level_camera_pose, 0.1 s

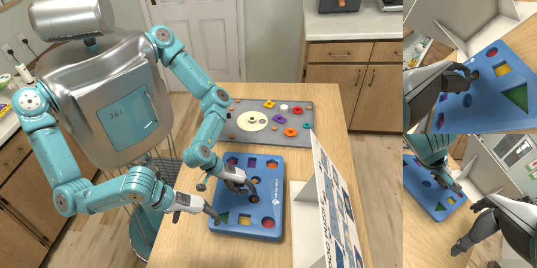R -118 721 416, 0 100 0, 100 0 -5, 96, tips 15 -12 123, 21 106 124, 4 106 125. L 5 824 568, 0 100 0, -100 0 -6, 0, tips 33 -78 95, 29 -110 121, 5 -40 64. Base. Camera 883, -10 68 72, 99 14 0
R471680354500600500600500495096t500500500i500500500m500500500 L501706392500600500400500494000t500500500i500500500m500500500 B500500500

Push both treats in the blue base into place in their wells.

R470680354 L501709392500600500400500494000m500501500
